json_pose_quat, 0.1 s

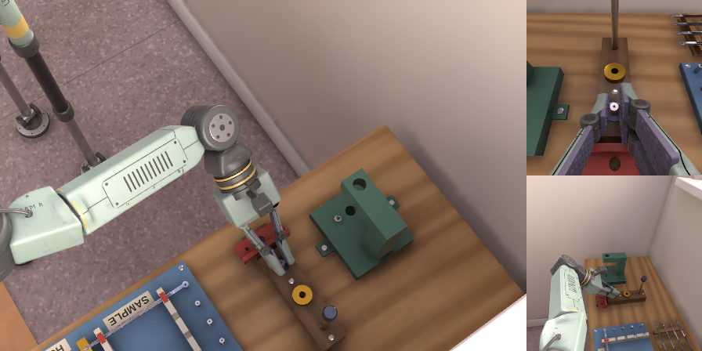R 797 94 64, 73 -21 -65, -28 -96 0, 12. Camera 981 -176 1218, -24 29 -93, 77 64 0
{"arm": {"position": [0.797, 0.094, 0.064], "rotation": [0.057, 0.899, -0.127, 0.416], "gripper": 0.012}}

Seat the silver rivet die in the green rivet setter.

{"arm": {"position": [0.797, 0.094, 0.069], "gripper": 0.009}}
